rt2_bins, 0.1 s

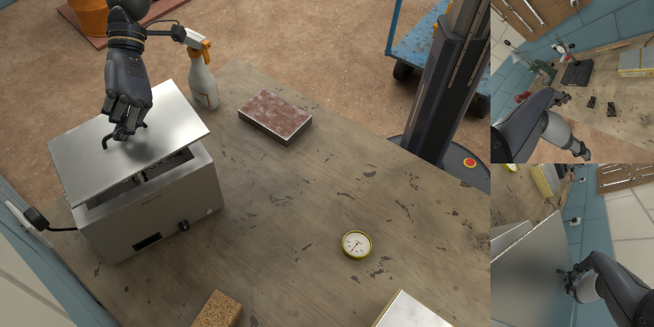R 382 -856 273, 36 -53 -77, 88 48 9, 0, tips 15 38 124, 23 49 125, 6 55 125, -10 43 56, -22 42 51. L 542 -32 338, 0 0 -100, -100 0 0, 96, tips 15 12 123, 21 -106 124, 4 -106 125, -13 -107 122, -28 -104 102. Camera 872 -608 827, -58 -5 -81, 5 99 -9

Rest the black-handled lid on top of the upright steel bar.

0 127 126 124 128 128 128 255 128 128 128 128 128 128 128 128 128 128 128 128 128 128 128 128 128 128 128 128 128 0 128 128 128 128 128 128 128 128 128 128 128 128 128 128 128
